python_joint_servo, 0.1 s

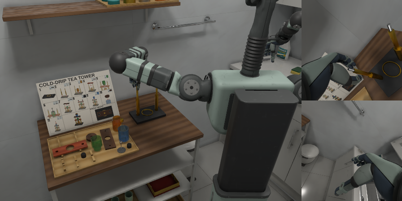R joints 163 52 57 126 75 -16 -20, 417 -235 429, 0 0 -100, 100 0 0, 81, tips 13 -10 103, 18 89 104, 3 90 105, -11 90 102. L joints 150 72 24 110 59 19 -34, 468 455 221, -2 1 -100, -88 -48 1, 30, tips 12 -18 104, 20 -60 105, 5 -61 105, -8 -33 56. Torso joints 758. Base. Camera -768 359 879, 85 1 -52, 1 -100 0
right.servo_j([2.850, 0.905, 1.001, 2.200, 1.308, -0.274, -0.350])
right.gripper.move(0.081)
right.move_thumb(0.013, -0.010, 0.103)
right.move_index(0.018, 0.089, 0.104)
right.move_middle(0.003, 0.090, 0.105)
right.move_ring(-0.011, 0.090, 0.102)
left.servo_j([2.618, 1.257, 0.424, 1.921, 1.036, 0.334, -0.585])
left.gripper.move(0.030)
left.move_thumb(0.012, -0.018, 0.104)
left.move_index(0.020, -0.060, 0.105)
left.move_middle(0.005, -0.061, 0.105)
left.move_ring(-0.008, -0.033, 0.056)
torso.move(0.758)
base.move(0.000, 0.000, 0.000)

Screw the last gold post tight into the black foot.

right.servo_j([2.850, 0.903, 1.002, 2.200, 1.308, -0.275, -0.348])
left.servo_j([2.447, 1.000, 0.476, 1.896, 1.198, 0.335, 0.061])
left.move_middle(0.006, -0.061, 0.105)
